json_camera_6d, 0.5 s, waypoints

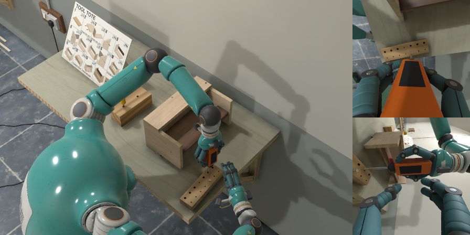R 177 190 1666, -28 -73 63, -3 -65 -76, 40, tips 0 -29 146, 12 28 147, -12 28 146. L 124 150 1737, 4 66 75, 82 -45 36, 35, tips 0 26 144, 12 -26 146, -12 -26 146. Base. Camera 1605, -3 -65 -76
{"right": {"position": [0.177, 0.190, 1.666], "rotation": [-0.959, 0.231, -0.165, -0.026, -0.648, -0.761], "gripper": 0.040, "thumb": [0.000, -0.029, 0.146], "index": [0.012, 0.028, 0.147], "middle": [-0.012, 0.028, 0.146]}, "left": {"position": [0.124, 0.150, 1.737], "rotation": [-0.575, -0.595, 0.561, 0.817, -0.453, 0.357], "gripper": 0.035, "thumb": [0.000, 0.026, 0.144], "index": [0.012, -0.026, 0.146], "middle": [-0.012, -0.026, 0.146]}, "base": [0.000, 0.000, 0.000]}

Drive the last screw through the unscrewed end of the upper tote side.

{"right": {"position": [0.177, 0.190, 1.666], "rotation": [-0.959, 0.231, -0.165, -0.026, -0.648, -0.761], "gripper": 0.040, "thumb": [0.000, -0.029, 0.146], "index": [0.012, 0.029, 0.146], "middle": [-0.012, 0.028, 0.146]}, "left": {"position": [0.127, 0.158, 1.751], "rotation": [-0.575, -0.596, 0.561, 0.817, -0.453, 0.356], "gripper": 0.020, "thumb": [0.000, -0.010, 0.127], "index": [0.012, 0.003, 0.135], "middle": [-0.012, 0.003, 0.135]}, "base": [0.000, 0.000, 0.000]}
